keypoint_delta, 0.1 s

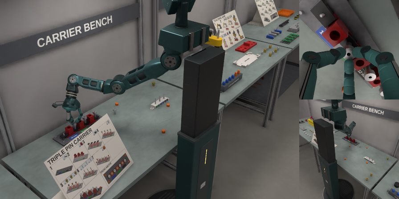R -455 1089 1560, -1 100 0, 30 0 95, 14, tips 0 -15 152, 13 7 153, -14 8 152. Base. Camera 1174, -1 52 85, 100 1 0

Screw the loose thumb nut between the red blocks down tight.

R499507500490500505514500492t500500500i501501500m501500500 B500500500
